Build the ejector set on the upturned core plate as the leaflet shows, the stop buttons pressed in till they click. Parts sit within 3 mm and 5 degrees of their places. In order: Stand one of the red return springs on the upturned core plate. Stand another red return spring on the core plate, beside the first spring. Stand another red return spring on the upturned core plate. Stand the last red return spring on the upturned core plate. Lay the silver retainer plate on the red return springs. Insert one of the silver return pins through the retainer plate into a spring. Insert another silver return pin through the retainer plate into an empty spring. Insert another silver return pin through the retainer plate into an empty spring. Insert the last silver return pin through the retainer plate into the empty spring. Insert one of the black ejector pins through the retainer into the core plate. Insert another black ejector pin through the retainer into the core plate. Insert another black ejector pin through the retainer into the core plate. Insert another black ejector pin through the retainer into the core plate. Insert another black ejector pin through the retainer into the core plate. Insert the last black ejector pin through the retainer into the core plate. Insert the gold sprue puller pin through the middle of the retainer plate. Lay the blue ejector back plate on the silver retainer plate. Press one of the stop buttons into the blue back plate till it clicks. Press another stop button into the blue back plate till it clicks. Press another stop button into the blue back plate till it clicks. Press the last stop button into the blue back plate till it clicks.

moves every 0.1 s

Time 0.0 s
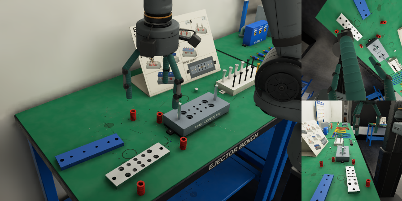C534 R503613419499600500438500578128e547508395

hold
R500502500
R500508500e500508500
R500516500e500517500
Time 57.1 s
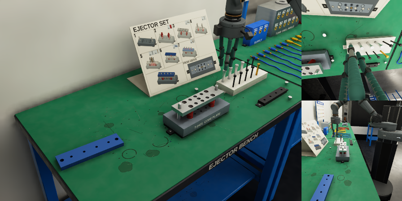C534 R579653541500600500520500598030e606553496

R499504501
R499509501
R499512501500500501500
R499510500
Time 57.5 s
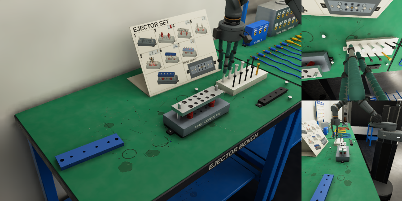C534 R579657542500600500520500598030e605554498

R500505500500500500478
R500503499
hold
hold
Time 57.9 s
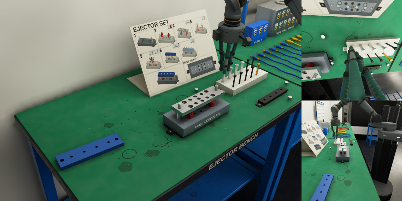C534 R579658542500600500520500598016e605555498

hold
hold
hold
hold
R500497500
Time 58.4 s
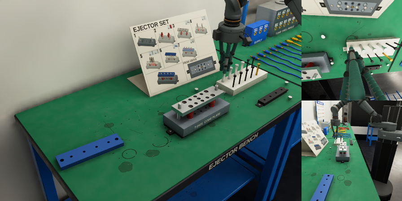C534 R579658542500600500520500598015e605555498

R500493500
R500483500
R499473500
R496469495
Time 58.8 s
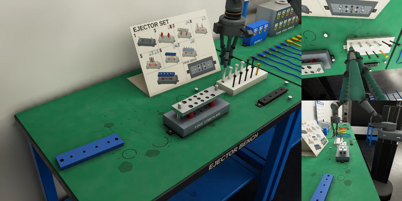C534 R578649541500600500520500598015e606552496

R491471487
R481476476
R473482465
R468487459
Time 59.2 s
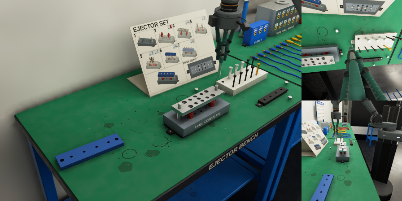C534 R569640529500600500520500598015e604547487

R467489457500500500500
R467490456
R467491456500500500500
R467491456
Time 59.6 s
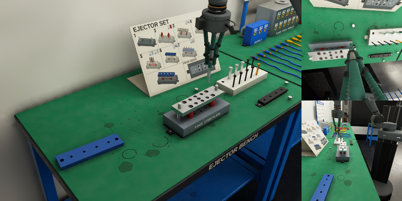C534 R554635510500600500520500598015e597543474

R466491457
R466491457
R467491456
R467493457
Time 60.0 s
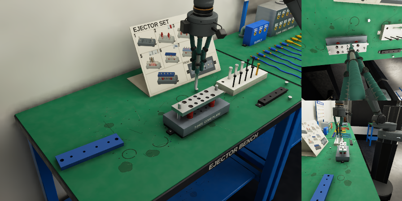C534 R541632494500600500520500598015e589542463

R469497460
R476504469
R483508479500500501500
R491508489
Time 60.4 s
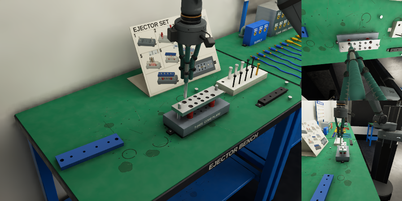C534 R530633479500600500520500598015e582544456

R497506496
hold
hold
hold
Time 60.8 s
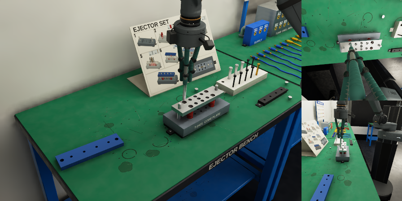C534 R529635479500600500520500598015e581545455

R500500500
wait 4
R501501499499500499500
R501502498
R500504499
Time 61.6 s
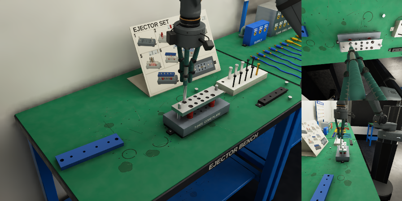C534 R530635478500600499520501598015e581545456

R500505499
R500506499
R500506500
R500506500
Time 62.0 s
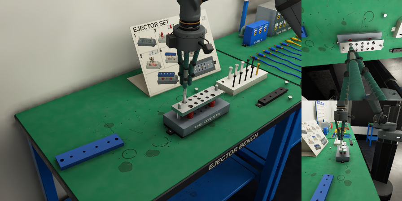C534 R529638478500600499520501598015e580546456

R500505500
R500505500
R500505500
R500505500
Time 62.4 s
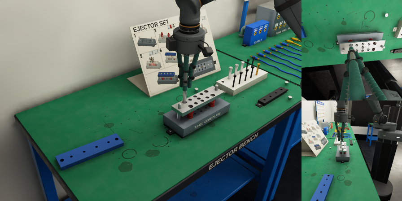C534 R529640478500600499520501598015e580546456

R500503500
R500501500
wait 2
R500502500
R500504500
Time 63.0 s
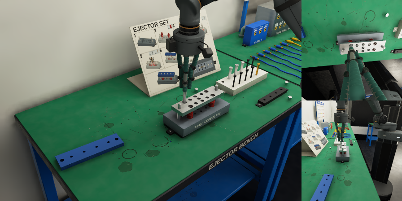C534 R529641478500600499520501598015e579546456

R500510500
R500515500
R500518500
R500519500
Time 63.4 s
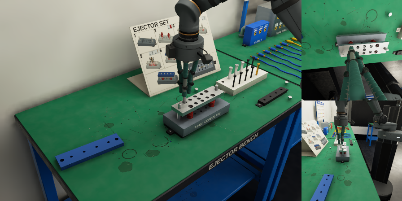C534 R529647478501600499520501598015e577548457

R500519499
R500517499
R500511500
R500506499499500500510
